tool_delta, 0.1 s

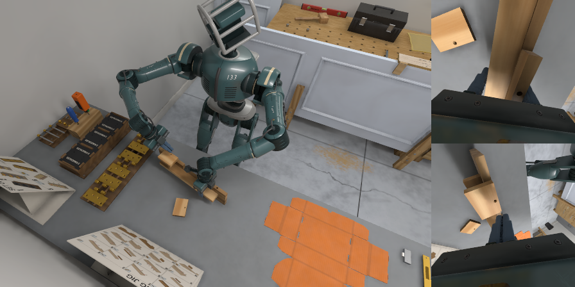R -198 888 633, 50 87 -2, 55 -30 78, 2. L -29 1004 486, 0 100 0, 60 0 80, 58. Base. Camera 1067, 2 80 60, 100 -2 0

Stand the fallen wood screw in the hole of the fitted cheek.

R510506501489477484498 L500500500500500500460
